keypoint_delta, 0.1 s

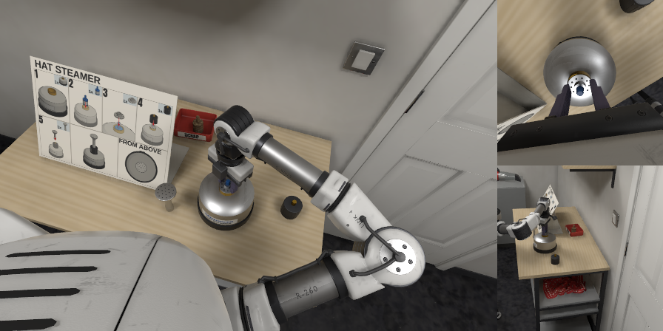R 20 618 383, 1 100 0, 73 0 -69, 36. Base. Camera 1548, 10 81 58, 99 -12 0

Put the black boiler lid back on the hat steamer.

R503494500 B500500500
